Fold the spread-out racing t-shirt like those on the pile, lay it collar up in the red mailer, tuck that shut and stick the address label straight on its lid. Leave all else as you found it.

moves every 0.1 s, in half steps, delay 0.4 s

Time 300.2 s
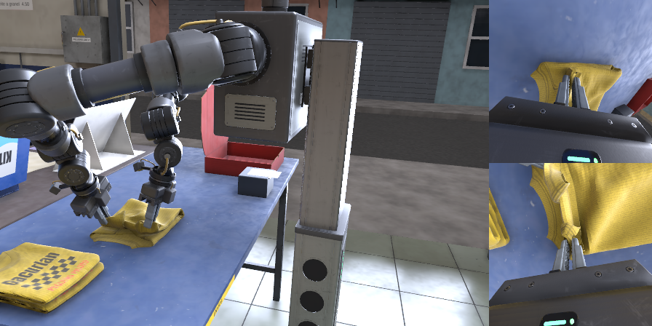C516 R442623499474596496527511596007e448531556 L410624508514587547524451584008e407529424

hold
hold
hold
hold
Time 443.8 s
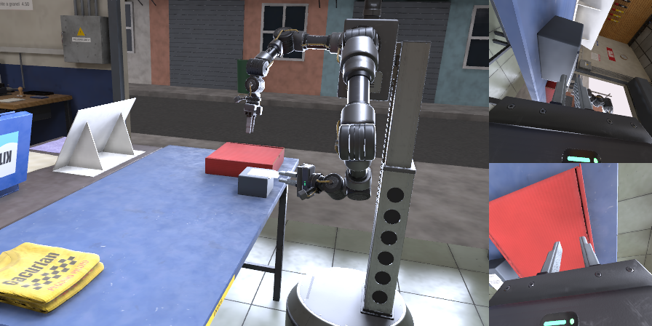C516 R511599706492599491527511596035e549494751 L539614596421506561493400502016e584562517

hold
hold
hold
L500500500500500500484
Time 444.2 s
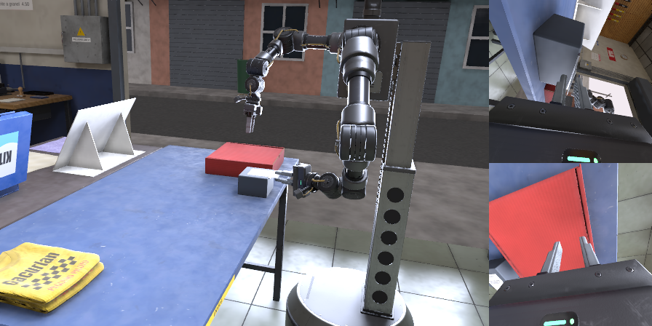C516 R511599706492599491527511596035e549494751 L536615598421506561493400502016e584563518

hold
hold
hold
hold
hold
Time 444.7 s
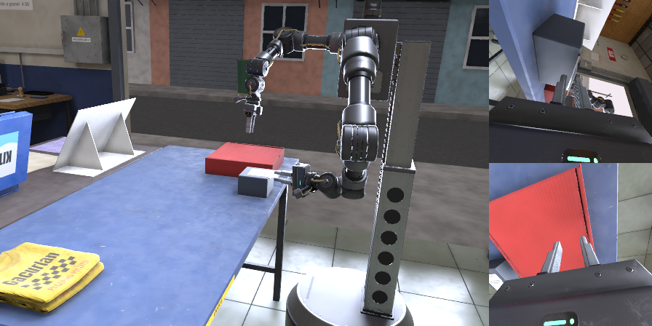C516 R511599706492599491527511596035e549494751 L536615598421507561493400502015e585563517

hold
hold
hold
L500508500496500493500
